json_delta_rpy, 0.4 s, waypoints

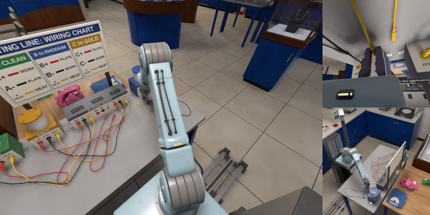R 618 -248 54, 27 -4 -96, 17 99 0, 11. Base. Camera 1 132 713, 52 -45 -73, -65 -76 0

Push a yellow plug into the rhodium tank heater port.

{"arm": {"position": {"x": -1.7, "y": -68.4, "z": 32.6}, "rotation": {"roll": -0.2, "pitch": 0.0, "yaw": 8.3}, "grip": 0.00}, "base": {"forward": 0.0, "left": 0.5, "turn_left": 0.0}}
